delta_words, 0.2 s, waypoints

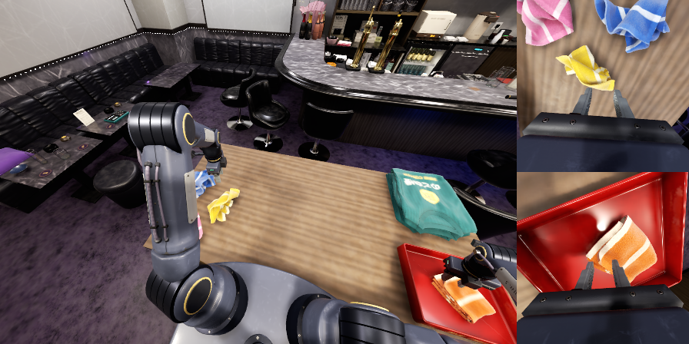R 718 746 105, 18 98 -11, 84 -21 -50, 33. L -182 626 504, 0 100 0, 6 0 100, 40. Base. Camera 819, 0 76 65, 100 0 0

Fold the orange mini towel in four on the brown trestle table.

R right 0 close 9 L tipaway 0 B500500500
